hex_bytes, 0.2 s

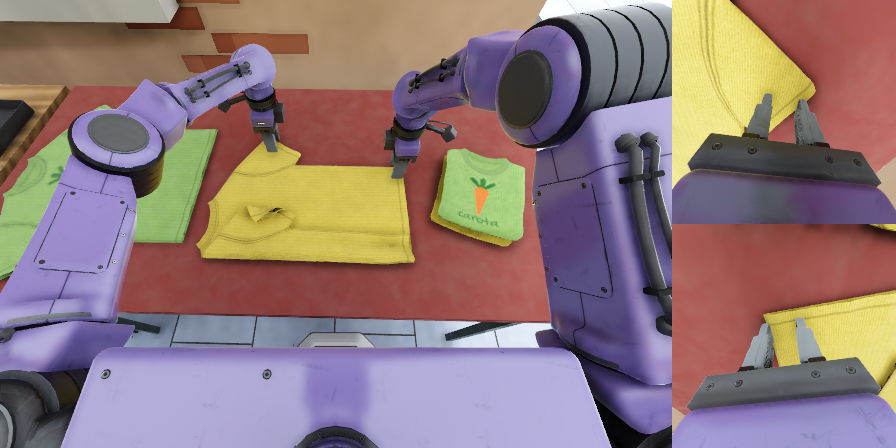R 158 558 463, 1 100 0, -2 0 -100, 34. L -173 559 554, 0 100 0, 2 0 100, 34. Base. Head 0 62. Camera 588, 0 88 47, 100 0 0

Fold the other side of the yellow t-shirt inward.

8157F38677FF7F2800A487EB7FF8737FC7FF81EA46800800800800800
